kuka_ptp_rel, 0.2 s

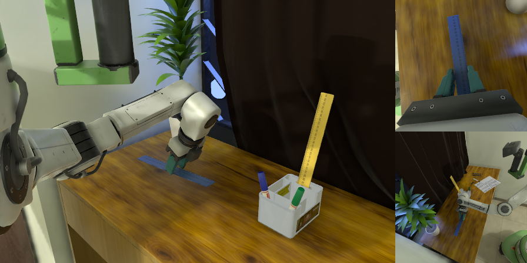R joints -102 64 67 64 -27 -97 93, 466 636 71, -36 35 -87, 70 72 0, 33. Torso joints 405. Camera 556 -260 579, -2 91 -41, 100 2 -2

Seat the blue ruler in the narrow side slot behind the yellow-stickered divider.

PTP_REL {A1 1.87, A2 2.43, A3 -5.61, A4 -1.61, A5 -6.16, A6 -3.96, A7 2.00}
GRIP(27.0)
